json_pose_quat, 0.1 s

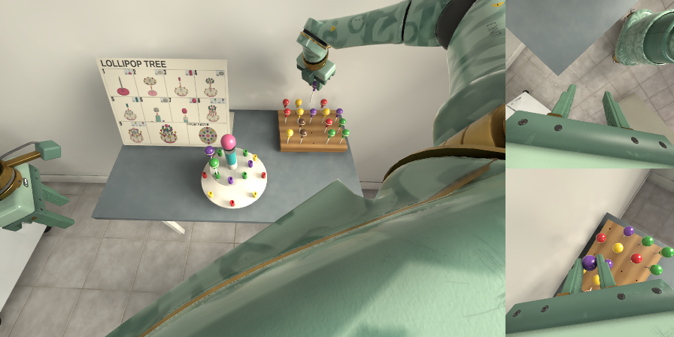R 489 -555 184, 12 -44 -89, -98 -18 -4, 24. L 432 219 233, 0 0 -100, -100 -2 0, 48. Base. Head -33 60. Camera 103 -37 638, 42 -28 -86, -55 -83 0
{"right": {"position": [0.489, -0.555, 0.184], "rotation": [0.133, 0.743, -0.628, 0.191], "gripper": 0.024}, "left": {"position": [0.432, 0.219, 0.233], "rotation": [0.002, 0.715, -0.700, 0.000], "gripper": 0.048}, "base": [0.000, 0.000, 0.000], "head": [-0.583, 1.040]}

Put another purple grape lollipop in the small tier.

{"right": {"position": [0.475, -0.518, 0.228], "rotation": [0.142, 0.727, -0.646, 0.185], "gripper": 0.000}, "head": [-0.580, 1.041]}
